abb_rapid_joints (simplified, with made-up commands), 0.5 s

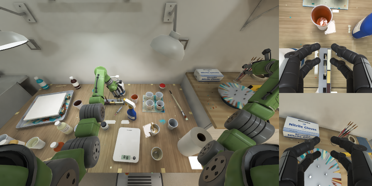R joints 50 37 58 30 47 -81 58, 625 -702 422, 79 -36 -50, -10 -88 47, 22, tips 18 -19 146, 18 19 146, -18 19 146, -18 -19 146. L joints 7 35 37 29 72 -130 45, 651 163 132, -1 -42 -91, -100 0 1, 22, tips 18 19 147, 18 -19 147, -18 -19 146, -18 19 147. Torso joints 656. Base. Head 0 48. Camera 113 -2 751, 67 0 -75, 0 -100 0
T_ROB_R: MoveAbsJ [50.2,36.9,58.0,29.5,46.9,-81.4,58.1], v10, fine, tool0;
T_ROB_R: g_MoveTo 21.7;
T_ROB_R: Set_thumb [18.4,-18.6,146.1];
T_ROB_R: Set_index [18.4,19.1,146.4];
T_ROB_R: Set_middle [-18.4,18.7,146.3];
T_ROB_R: Set_ring [-18.4,-18.8,146.3];
T_ROB_L: MoveAbsJ [7.2,34.9,37.4,29.0,72.3,-130.1,45.4], v10, fine, tool0;
T_ROB_L: g_MoveTo 21.9;
T_ROB_L: Set_thumb [18.4,18.9,146.7];
T_ROB_L: Set_index [18.4,-19.0,146.8];
T_ROB_L: Set_middle [-18.4,-19.1,146.5];
T_ROB_L: Set_ring [-18.4,18.5,146.6];
Set_torso [655.5];
Set_base [0.0,0.0,0.0];
Set_head [0.0,48.0];

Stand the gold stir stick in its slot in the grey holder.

T_ROB_R: MoveAbsJ [50.2,36.9,58.0,29.6,46.9,-81.4,58.1], v10, fine, tool0;
T_ROB_R: g_MoveTo 21.5;
T_ROB_R: Set_thumb [18.4,-18.4,146.0];
T_ROB_R: Set_index [18.4,18.6,146.1];
T_ROB_R: Set_middle [-18.4,19.1,146.3];
T_ROB_R: Set_ring [-18.4,-18.9,146.3];
T_ROB_L: MoveAbsJ [8.1,34.4,43.8,26.5,76.4,-135.2,49.5], v80, fine, tool0;
T_ROB_L: g_MoveTo 22.1;
T_ROB_L: Set_thumb [18.4,19.4,146.8];
T_ROB_L: Set_index [18.4,-19.2,146.8];
T_ROB_L: Set_middle [-18.4,-19.5,146.5];
T_ROB_L: Set_ring [-18.4,18.8,146.5];
